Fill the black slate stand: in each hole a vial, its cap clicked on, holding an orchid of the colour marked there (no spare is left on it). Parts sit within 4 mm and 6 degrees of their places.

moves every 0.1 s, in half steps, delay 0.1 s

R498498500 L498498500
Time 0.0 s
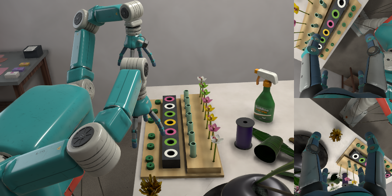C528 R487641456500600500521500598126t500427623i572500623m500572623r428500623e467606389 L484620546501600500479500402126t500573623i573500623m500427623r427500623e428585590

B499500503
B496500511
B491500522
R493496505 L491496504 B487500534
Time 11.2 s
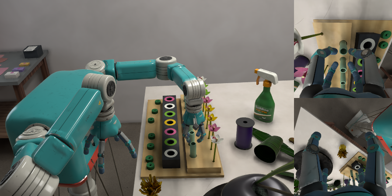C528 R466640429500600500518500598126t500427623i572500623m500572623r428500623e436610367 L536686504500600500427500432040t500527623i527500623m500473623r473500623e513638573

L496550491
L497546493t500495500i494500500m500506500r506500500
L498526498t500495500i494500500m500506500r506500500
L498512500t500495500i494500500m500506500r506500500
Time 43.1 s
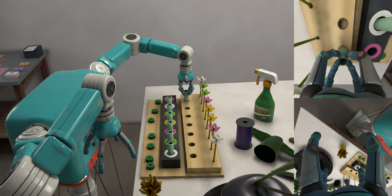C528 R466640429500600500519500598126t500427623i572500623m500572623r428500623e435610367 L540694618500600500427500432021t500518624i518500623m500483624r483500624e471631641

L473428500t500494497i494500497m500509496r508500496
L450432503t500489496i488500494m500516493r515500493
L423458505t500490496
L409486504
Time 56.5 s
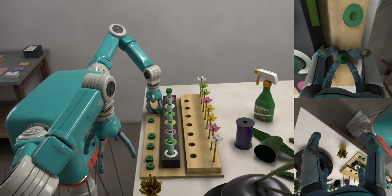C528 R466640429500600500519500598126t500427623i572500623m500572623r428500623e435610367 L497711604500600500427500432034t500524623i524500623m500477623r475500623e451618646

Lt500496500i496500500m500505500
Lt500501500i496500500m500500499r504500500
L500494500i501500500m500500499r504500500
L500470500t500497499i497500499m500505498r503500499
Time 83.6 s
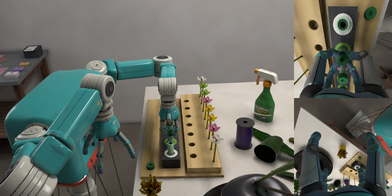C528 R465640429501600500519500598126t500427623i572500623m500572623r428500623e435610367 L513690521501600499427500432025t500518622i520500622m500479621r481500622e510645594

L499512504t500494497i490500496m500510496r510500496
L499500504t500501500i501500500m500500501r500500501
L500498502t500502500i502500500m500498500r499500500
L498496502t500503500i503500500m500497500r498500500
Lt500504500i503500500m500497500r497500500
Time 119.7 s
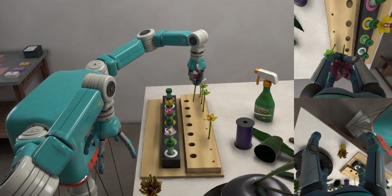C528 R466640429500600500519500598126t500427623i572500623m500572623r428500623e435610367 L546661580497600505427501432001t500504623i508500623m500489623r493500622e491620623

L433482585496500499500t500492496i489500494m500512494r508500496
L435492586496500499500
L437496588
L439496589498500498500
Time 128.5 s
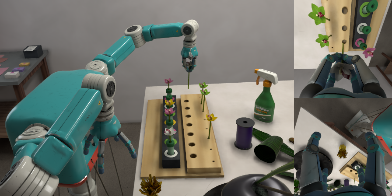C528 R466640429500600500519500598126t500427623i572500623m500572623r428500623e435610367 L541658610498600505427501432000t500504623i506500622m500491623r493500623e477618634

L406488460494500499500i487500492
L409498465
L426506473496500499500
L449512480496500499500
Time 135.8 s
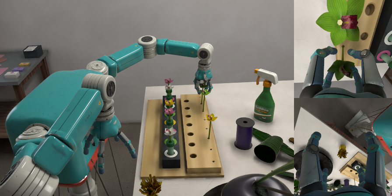C528 R466640429500600500519500598126t500427623i572500623m500572623r428500623e435610367 L560687606496600506427501432035t500523623i527500623m500475623r473500623e492630624

Lt500494500i495500500m500506500r505500500
Lt500494500i495500500m500506500r505500500
Lt500494500i495500500m500506500r505500500
Lt500494500i495500500m500506500r505500500
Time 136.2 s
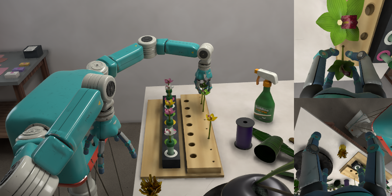C528 R466640429500600500519500598126t500427623i572500623m500572623r428500623e435610367 L560687606496600506427501432021t500516624i521500623m500481624r479500623e492630624

Lt500494500i495500500m500506500r505500500
Lt500494500i495500500m500506500r505500500
Lt500494500i495500500m500506500r505500500
Lt500494500i494500500m500507500r506500500
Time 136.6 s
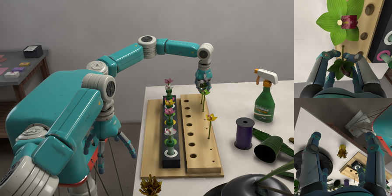C528 R466640429500600500519500598126t500427623i572500623m500572623r428500623e435610367 L560687606496600506427501432008t500509624i516500623m500488624r484500623e492630624

Lt500499499i494500500m500505499r506500500
Li494500500m500502499r506500500
L500494500i494500500m500502498r506500500
L500468498i493500499r507500499
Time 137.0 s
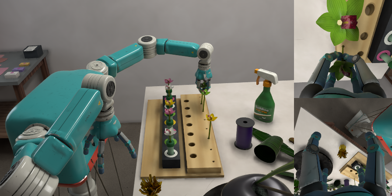C528 R466640429500600500519500598126t500427623i572500623m500572623r428500623e435610367 L560687606496600506427501432003t500507624i510500624m500490625r490500624e492630624

L499438494t500497499i496500498m500506498r504500498
L487418485t500493496i491500494m500512494r509500494
L473412473t500490494i486500490m500518490r514500490
L453420463498500500500t500489494i485500490m500518489r515500490
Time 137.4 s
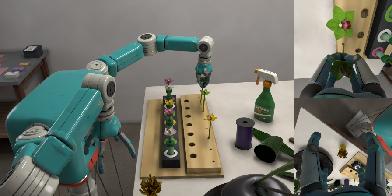C528 R466640429500600500519500598126t500427623i572500623m500572623r428500623e435610367 L559676604496600506427501432002t500507623i508500624m500491624r493500624e492626624

L436434455
L425446450498500500500m500517490
L419454451496500499500
L412466453496500499500
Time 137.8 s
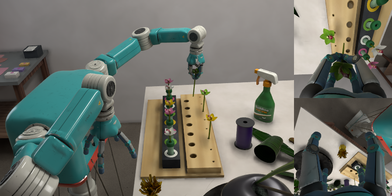C528 R466640429500600500519500598126t500427623i572500623m500572623r428500623e435610367 L547662595497600505427501432000t500505623i507500623m500492624r493500623e486619628

L409478457496500499500e455478527
L406488460496500499500
L409496465496500499500
L426506473496500499500
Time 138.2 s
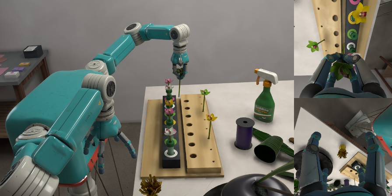C528 R466640429500600500519500598126t500427623i572500623m500572623r428500623e435610367 L527656585499600502427501432000t500505623i507500623m500492624r493500623e476615634

L449512482496500499500
L476508490
hold
hold
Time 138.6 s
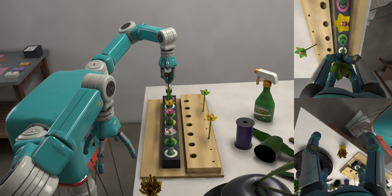C528 R466640429500600500519500598126t500427623i572500623m500572623r428500623e435610367 L516658580500600500427500432000t500505623i507500623m500492624r493500623e471614637

hold
L498498502
hold
L498500500502498498500
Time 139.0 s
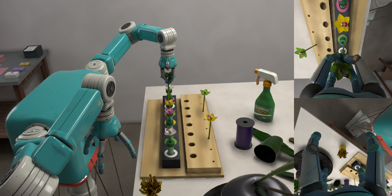C528 R466640429500600500519500598126t500427623i572500623m500572623r428500623e435610367 L516658580500600500427500432000t500505623i507500623m500492624r493500623e471614637

L498504500503496495500
L498508498504494493500i486499492m500518489r513499492
L496508499506492491500
L496510499
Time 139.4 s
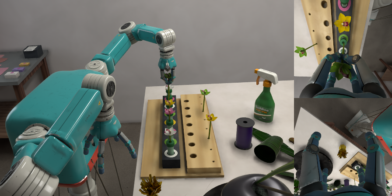C528 R466640429500600500519500598126t500427623i572500623m500572623r428500623e435610367 L516660580503600502429503430000t500505623i507500623m500492624r493500623e471614637

L498516500503498497500
L500534500
L500556500500500500500
L498572500
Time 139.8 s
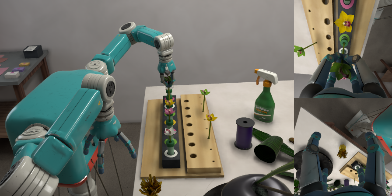C528 R466640429500600500519500598126t500427623i572500623m500572623r428500623e435610367 L516664580506600505431508428000t500505623i507500623m500492624r493500623e471615637

L498580502
L498576502
L498566502
L498546502
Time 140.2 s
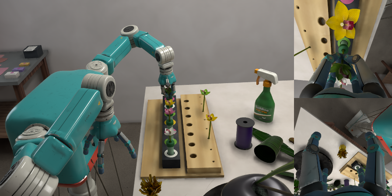C528 R466640429500600500519500598126t500427623i572500623m500572623r428500623e435610367 L516680580506600504431507428000t500505623i507500623m500492624r494500623e472620638

L498522502
hold
L500508502
hold
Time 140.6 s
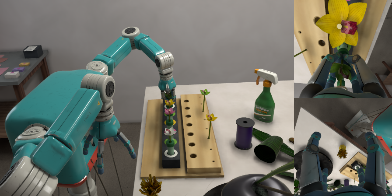C528 R466640429500600500519500598126t500427623i572500623m500572623r428500623e435610367 L515685580506600504430507428000t500505623i507500623m500492624r494500623e473621638

L500506502t500495497i493499496m500509495r506499496
L500502502t500499500i499500500m500501500r501500500
L500500502t500502500i502500500m500499500r499500500
Lt500503500i503500500m500498500r498500500
L500498500t500504499i504500499m500497499r496500499
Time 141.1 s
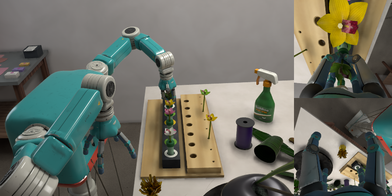C528 R466640429500600500519500598126t500427623i572500623m500572623r428500623e435610367 L516685580506600504430507428002t500507623i508500623m500491624r492500623e473621638

L498494500t500508500i508500500m500492499r492500500
L498490500t500516500i515500500m500485499r484500500
L498490500t500520501i522500501m500479500r477500501
L500488502t500523500i523500500m500477500r476500500
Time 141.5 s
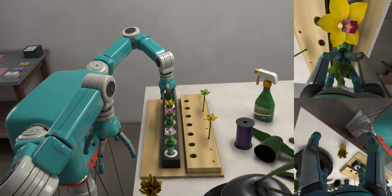C528 R466640429500600500519500598126t500427623i572500623m500572623r428500623e435610367 L515685580506600504430507429018t500516623i516500623m500484623r485500622e473621638

L500484502i517500500r483500500
L498476500
L498462500
L508444502e497480495
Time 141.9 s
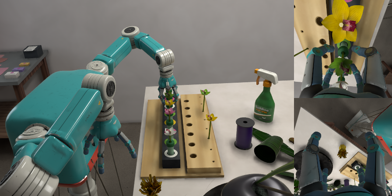C528 R466640429500600500519500598126t500427623i572500623m500572623r428500623e435610367 L516681580506600504430507428061t500538623i537500623m500463623r463500623e472620638

L526430504t500501500
L555438509500500502500
L586468511501502506500
L606492514501504506500
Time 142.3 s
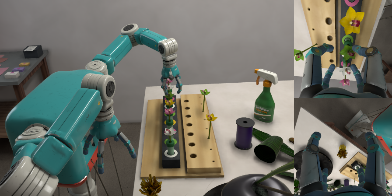C528 R466640429500600500519500598126t500427623i572500623m500572623r428500623e435610367 L522669581505600504431507428064t500539623i539500623m500461623r461500623e474617636

L609500515501504506500
L607500516503504505500
L607498516503504505500
L588508512501502504500e556512443
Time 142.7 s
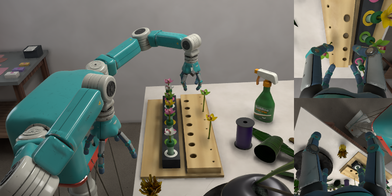C528 R466640429500600500519500598126t500427623i572500623m500572623r428500623e435610367 L546668584499600505428503430064t500539623i539500623m500461623r461500623e488621626

L557526509501502504500e536514461
L529528507502502502500e522512476
L509514504
hold
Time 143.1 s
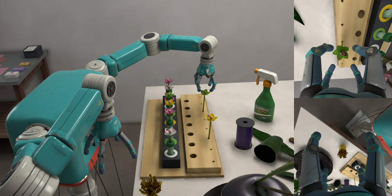C528 R466641429500600500519500598126t500427623i572500623m500572623r428500623e435610367 L560673586495600506427501432064t500539623i539500623m500461623r461500623e497624617

hold
L498496500
hold
L498504500t500496500i496500500m500504500r504500500
L496540501t500495500i495500500m500505500r505500500
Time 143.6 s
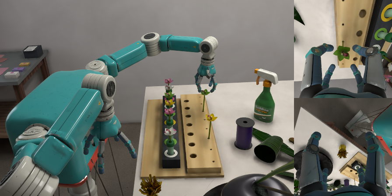C528 R466640429500600500519500598126t500427623i572500623m500572623r428500623e435610367 L560673586495600506427501432064t500539623i539500623m500461623r461500623e497624616

L495574503t500495500i495500500
L495568503t500495500i495500500m500505500r505500500
L498538502t500495500i495500500m500505500r505500500
L498514502t500495500i495500500m500505500
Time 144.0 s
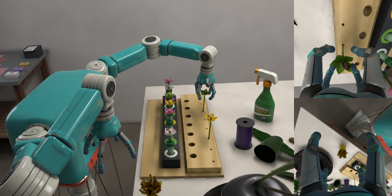C528 R466640429500600500519500598126t500427623i572500623m500572623r428500623e435610367 L559685586495600506427501432054t500533623i534500623m500466623r466500623e497629618

L496502499t500495500i495500500m500505500r504500500
Lt500495500i495500500m500505500r504500500
Lt500495500i495500500m500505500r504500500
Lt500495500i495500500m500505500r504500500
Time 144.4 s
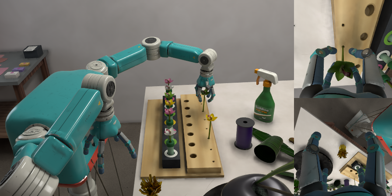C528 R466640429500600500519500598126t500427623i572500623m500572623r428500623e435610367 L559687586495600506427501432042t500527623i528500623m500472623r471500623e497630618

Lt500495500i495500500m500505500r504500500
Lt500495500i495500500m500505500r504500500
Lt500495500i495500500m500505500r504500500
Lt500495500i495500500m500505500r504500500
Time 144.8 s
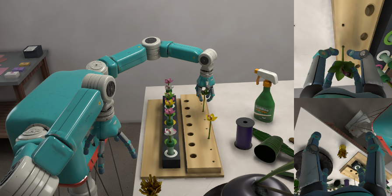C528 R466640429500600500519500598126t500427623i572500623m500572623r428500623e435610367 L559687586495600506427501432030t500521623i523500623m500477623r476500623e497630618

Lt500495500i495500500m500505500r504500500
Lt500495500i495500500m500505500r504500500
Lt500495500i495500500m500505500r504500500
Lt500495500i494500500m500505500r505500500
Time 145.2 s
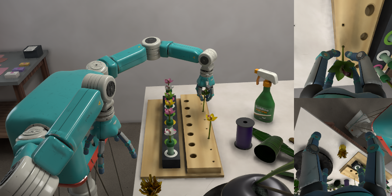C528 R466640429500600500519500598126t500427623i572500623m500572623r428500623e435610367 L559687586495600506427501432019t500515623i517500623m500483623r480500623e497630618

Lt500495500i494500500m500505500r505500500
Lt500495500i494500500m500505500r505500500
Lt500495500i494500500m500506500r505500500
Lt500495500i494500500m500506500r505500500
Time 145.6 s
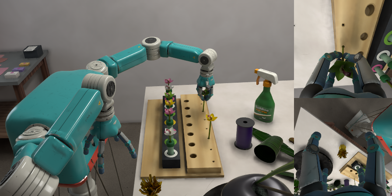C528 R466640429500600500519500598126t500427623i572500623m500572623r428500623e435610367 L559687586495600506427501432007t500509623i511500624m500488623r485500623e497630618

L500492502i493500499r505500500
L500466498t500500499m500501499r505500500
L499436494r505500500
L486418478t500496498i495500497m500507497r503500498
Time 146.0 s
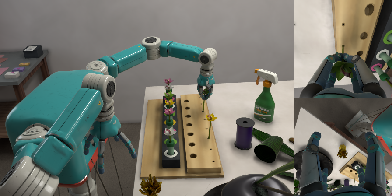C528 R466640429500600500519500598126t500427623i572500623m500572623r428500623e435610367 L559685586496600506427501432003t500506624i506500624m500490625r490500624e497629618

L474414461t500491497i489500494m500513494r508500495
L458424443t500490495i486500492m500515492r511500493
L446440430m500515492
L441452425498500500500
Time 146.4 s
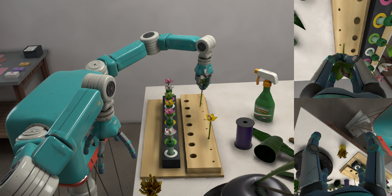C528 R466640429500600500519500598126t500427623i572500623m500572623r428500623e435610367 L555668578496600506427501432001t500505624i505500624m500491624r491500623e497622616

L440456421
L441464417496500499500i488500493m500514493e506476481
L442474413
L444484411498500500500r510500495
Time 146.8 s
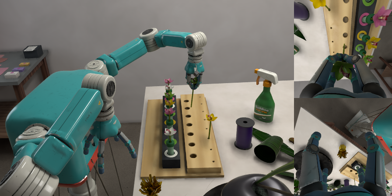C528 R466640429500600500519500598126t500427623i572500623m500572623r428500623e435610367 L542658561497600505427501432000t500505623i505500624m500492624r491500623e497617614

L443492409498500500500
L440496412496500499500
L437496416497500497500
L432498419
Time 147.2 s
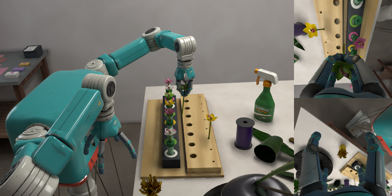C528 R466640429500600500519500598126t500427623i572500623m500572623r428500623e435610367 L529657541498600503427500432000t500505623i505500624m500492624r491500623e502614605

L433500425498500500500e515486454
L445506442496500499500
L461510462
L477508483498500500500
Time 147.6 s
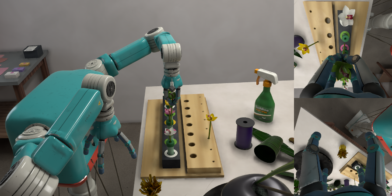C528 R466640429500600500519500598126t500427623i572500623m500572623r428500623e435610367 L516657525500600501427500432000t500505623i505500624m500492624r491500623e505612596

hold
L498498500
hold
hold
